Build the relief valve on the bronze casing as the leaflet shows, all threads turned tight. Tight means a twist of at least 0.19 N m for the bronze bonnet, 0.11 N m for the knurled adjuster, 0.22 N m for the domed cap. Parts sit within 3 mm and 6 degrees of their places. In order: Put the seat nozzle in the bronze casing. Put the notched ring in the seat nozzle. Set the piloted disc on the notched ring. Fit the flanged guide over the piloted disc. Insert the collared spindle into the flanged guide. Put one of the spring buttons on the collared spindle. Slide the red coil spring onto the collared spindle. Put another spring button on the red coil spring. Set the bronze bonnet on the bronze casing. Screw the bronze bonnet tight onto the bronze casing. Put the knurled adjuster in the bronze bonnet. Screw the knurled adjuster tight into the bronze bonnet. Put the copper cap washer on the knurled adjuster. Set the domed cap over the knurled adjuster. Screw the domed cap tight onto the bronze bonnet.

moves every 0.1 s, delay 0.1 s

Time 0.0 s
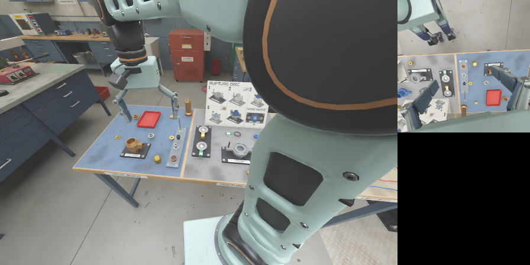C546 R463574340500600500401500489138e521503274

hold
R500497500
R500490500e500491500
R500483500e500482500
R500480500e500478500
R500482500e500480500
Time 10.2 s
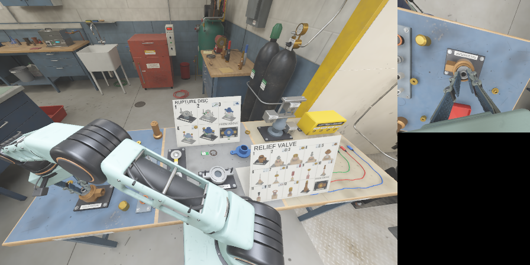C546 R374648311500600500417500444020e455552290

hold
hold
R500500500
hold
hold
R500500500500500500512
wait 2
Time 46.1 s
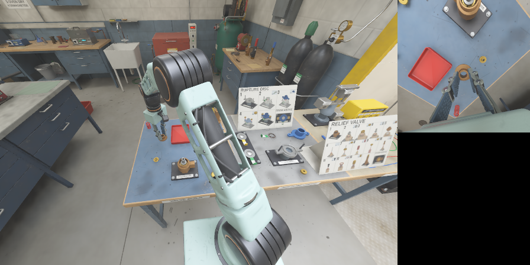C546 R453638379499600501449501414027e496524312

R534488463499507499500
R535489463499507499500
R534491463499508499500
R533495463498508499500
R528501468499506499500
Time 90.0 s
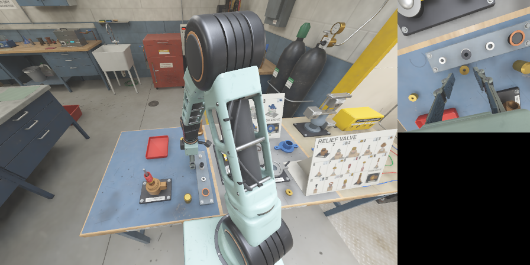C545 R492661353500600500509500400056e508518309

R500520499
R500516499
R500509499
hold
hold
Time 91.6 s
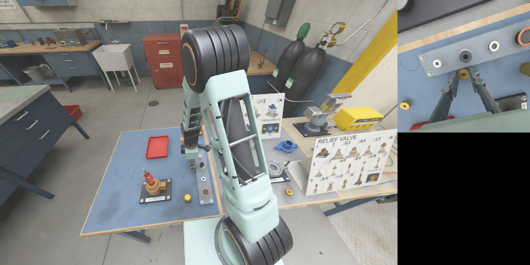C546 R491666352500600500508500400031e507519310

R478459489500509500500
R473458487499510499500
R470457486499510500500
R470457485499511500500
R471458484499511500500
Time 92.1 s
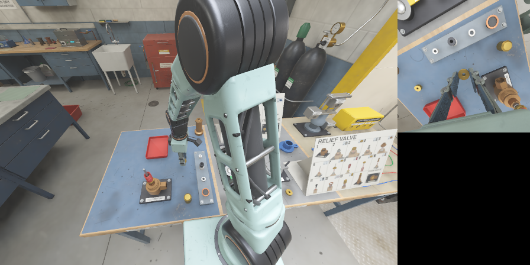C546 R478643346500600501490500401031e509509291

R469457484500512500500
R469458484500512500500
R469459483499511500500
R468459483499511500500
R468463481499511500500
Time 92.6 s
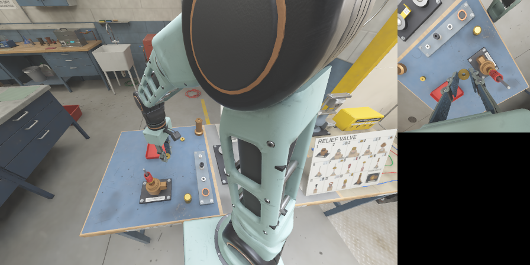C546 R462620337500600500469500405031e513506280

R468468478499511500500
R471481475500510500500
R474492474500508501500
R482502478500505501500
R490505486499503500500
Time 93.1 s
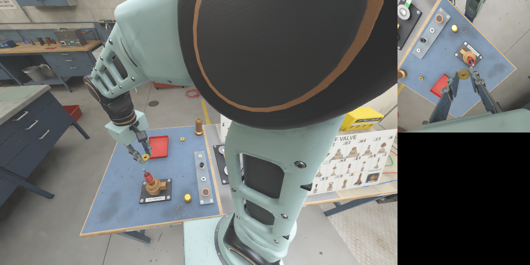C545 R446609324500600501452501412031e512505277

R496504493
hold
R500500499500500501500
R500500500
hold
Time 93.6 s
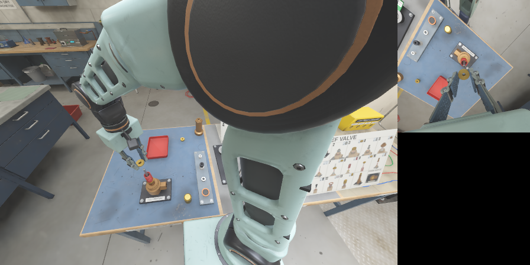C546 R444610321500600500450500413031e511505276

hold
hold
R504502495
R508505491
R507506491
R504506495
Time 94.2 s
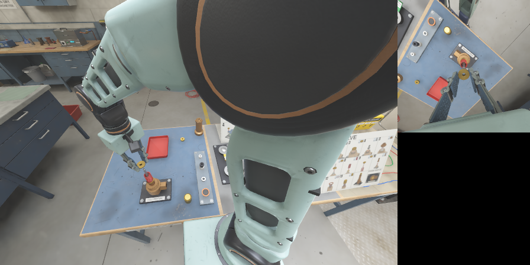C545 R447612319500600500450500413031e513505275

R502506498
R501507500
R500508500
R500508500
R500505500
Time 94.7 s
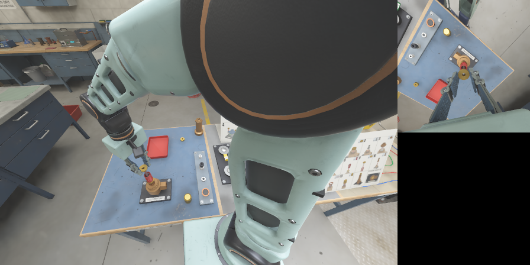C546 R447616318500600500450500413031e512505276

hold
hold
hold
R500510500
R500520500
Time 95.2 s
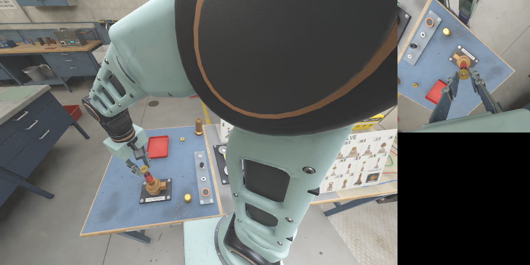C545 R447617318500600500450500413031e511505276

R500522500
R500517500e490503501
R500513500e492502500
R500510499
R500506500
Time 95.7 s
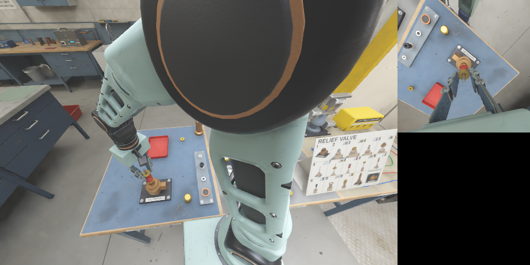C545 R447627318500600500450500413031e507507278

hold
hold
R500503500500500499512
hold
R500501500500500500500
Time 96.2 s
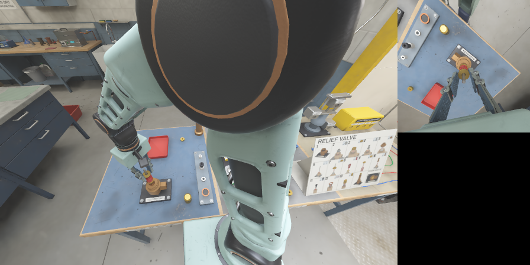C545 R447627318500600500450500413037e506507278

hold
hold
hold
hold
hold
R500489500
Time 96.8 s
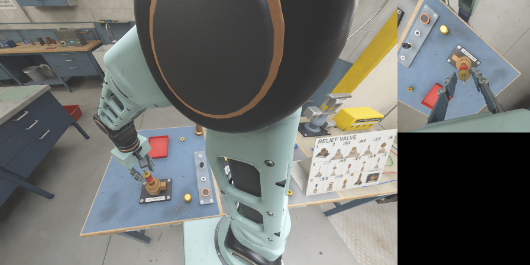C545 R447627318500600500450500413043e507507278

R500477500
R500468500
R501468501500500500532
R503471506500502500500
R507477514500504500500
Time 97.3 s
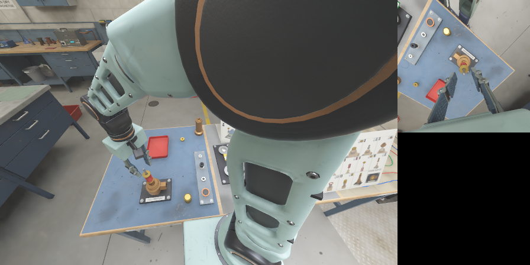C545 R448612319499600500449500414050e514505274

R513485528499507499500
R518492539499509499500
R523499546500510500500
R525504548501511500500
R525509548501512500500
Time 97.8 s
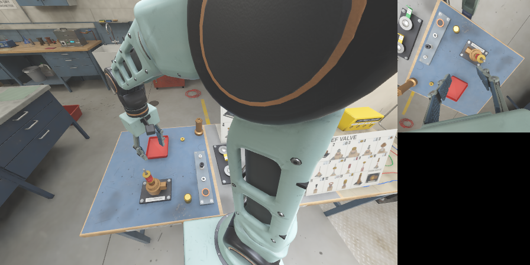C545 R458609340500600500436500423075e513506280

R524512547500512500500
R525513547500512500500
R524513546501512500500
R525513547501512500500
R524513547501512500500
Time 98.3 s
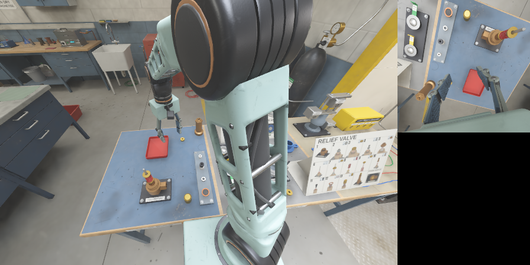C545 R471615365500600499420499440075e507511293

R525513548501512500500
R524512546501511500500e490517529
R524513546501512500500
R524513546501512500500
R525513546501512500500
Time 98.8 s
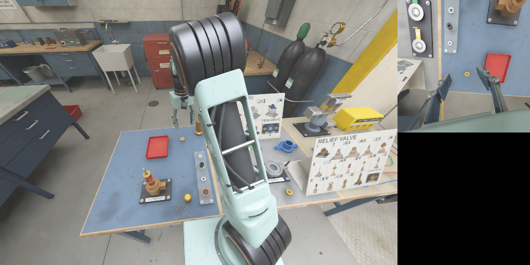C545 R485622390500600499409499459075e503521311

R525513547501512500500
R523514545501512500500
R524513545501511500500
R520511539501509500500
R517509532501508500500
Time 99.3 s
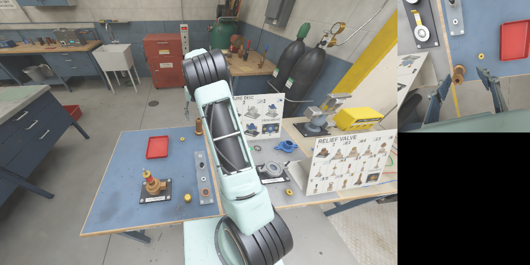C546 R498629414500600499402500479075e505537330

R511507522501506500500
R507504515501504500500
R504502508
hold
hold
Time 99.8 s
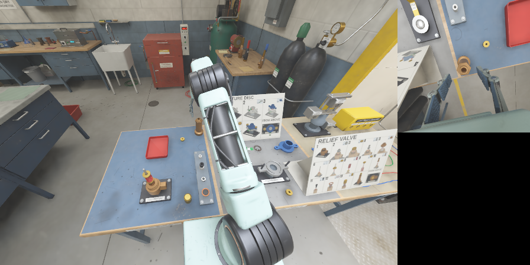C546 R502631422500600499401500486075e507544336

hold
hold
hold
R500502500500492500492
R500505500500484500500
R500507500500482500500
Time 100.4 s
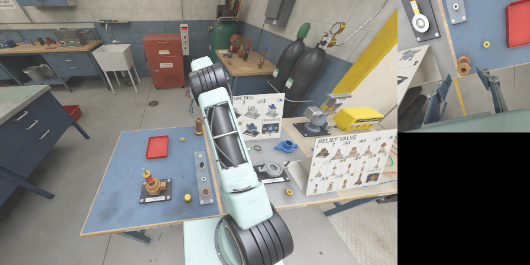C545 R502632422500600500403500477069e508544336

R500508499500481500500
R500507499500481500500
R500507500501483500500
R500511500501488500500
R500514500500493500500
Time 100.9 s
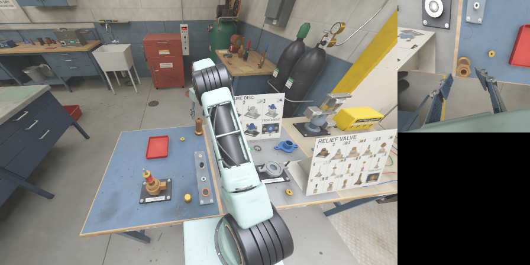C546 R502636422500600500415500447067e509544337

R500516500
R500515500
R500510500
hold
hold
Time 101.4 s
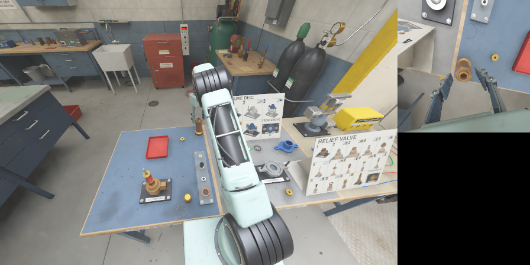C546 R502643421500600500418500443067e509546338

R501500500500500500465
hold
hold
hold
hold
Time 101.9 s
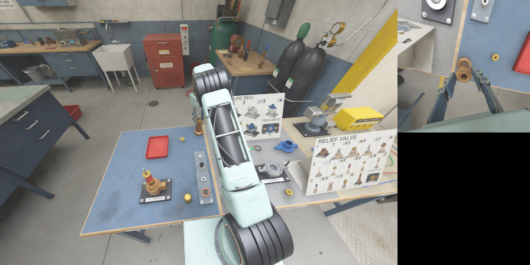C545 R502643422500600500417500444044e509546338

R500500500
hold
hold
R500490500
R500480500
R500466501
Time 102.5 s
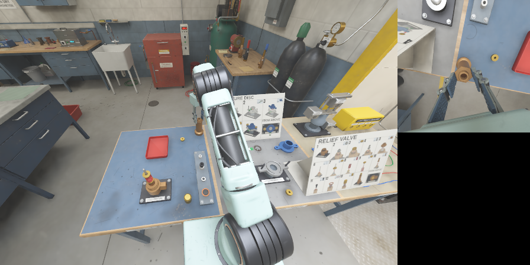C546 R502640421500600500417500444044e509545337

R500458499
R500460500
R500467500
R500475500
R500483500
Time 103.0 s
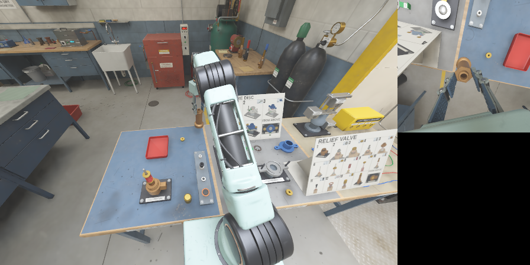C546 R502622421500600500417500444044e511540335

R500490500
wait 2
R500498499
hold
B494496500
B483488500
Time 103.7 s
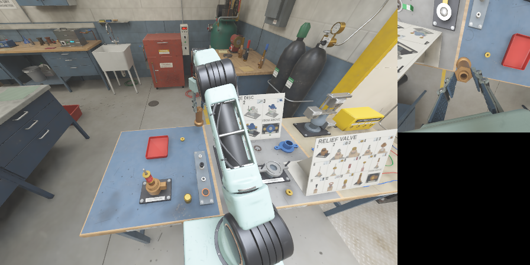C546 R502621421500600500417500444044e511540334

B472479501
B465473501
B462471501
B462472500
B468476500
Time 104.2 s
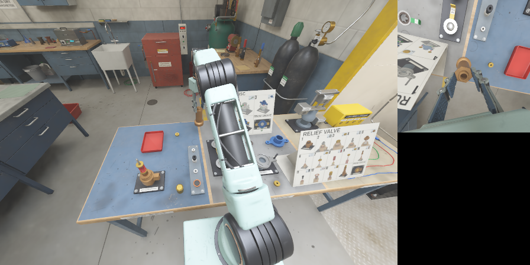C546 R502621421500600500417500444044e512540333

B477483500
B489491501
hold
hold
hold
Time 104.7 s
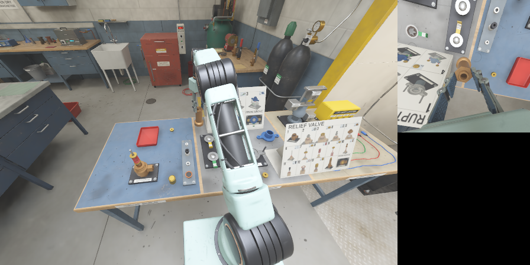C546 R502621421500600500417500443044e511540334

hold
hold
hold
R493493492500495500500
R485487483500488500500
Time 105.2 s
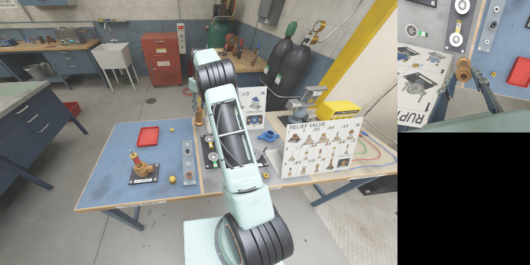C546 R502620421500600500418500443044e510539333

R476480473500481500500
R470477466500476500500
R467475463500471500500
R466475462499468500500
R467475463499467500500
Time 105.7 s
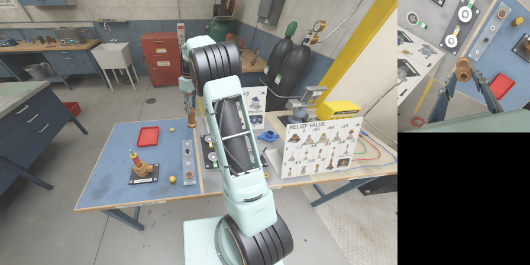C546 R487610405500600501450501414044e508525319

R468476464499467501500
R466475462500466501500
R466475462500467500500
R466474462500467500500
R467475464499467500500
